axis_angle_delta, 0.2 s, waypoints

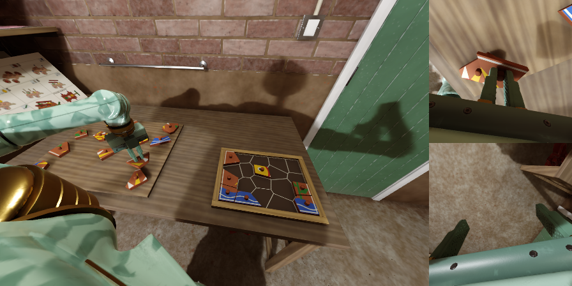R 402 -364 1000, 1 1 -100, 42 91 1, 110. L 293 500 889, 0 0 -100, 99 -17 0, 12. Base. Head 37 42. Camera 173 50 1287, 59 45 -67, 60 -80 0

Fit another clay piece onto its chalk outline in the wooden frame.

right position: 0.0 0.0 -0.1; rotation: 0.91 0.31 0.28 0.1
left position: 7.3 -7.0 0.1; rotation: -0.07 -0.05 -1.00 5.5; gripper: 0.0
base: 0.0 0.0 0.0
